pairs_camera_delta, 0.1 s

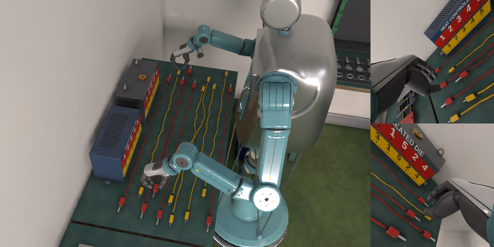R -24 -283 1837, -1 63 78, -98 -15 11, 19, tips 15 30 125, 23 63 125, 6 64 125. L -106 219 1338, -4 73 68, 98 15 -11, 19, tips 15 -30 125, 23 -63 125, 7 -64 125. Base. Camera 2048, 3 -68 -73

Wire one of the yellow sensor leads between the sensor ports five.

R: position x=+2 y=-7 z=+17 rotation rx=+0.9 ry=+0.1 rz=+0.0 grip=+1 thumb thumb_x=+0 thumb_y=+0 thumb_z=+0 index index_x=+0 index_y=-1 index_z=+0 middle middle_x=+0 middle_y=-1 middle_z=+0 | L: position x=-12 y=-2 z=+20 rotation rx=-0.5 ry=-0.1 rz=+0.1 grip=+1 thumb thumb_x=+0 thumb_y=+0 thumb_z=+0 index index_x=+0 index_y=+1 index_z=+0 middle middle_x=+0 middle_y=+1 middle_z=+0 | base forward=+0 left=+0 turn_left=+0.0
